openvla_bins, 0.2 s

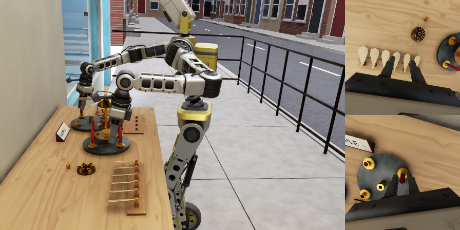R -488 -44 1667, -23 95 21, -56 -30 77, 24. L -209 77 1090, -26 92 30, -6 -32 94, 40. Base. Camera 610, 5 -94 -33

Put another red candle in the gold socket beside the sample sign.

133 110 124 128 128 128 56 128 128 128 128 128 128 93 128 128 128
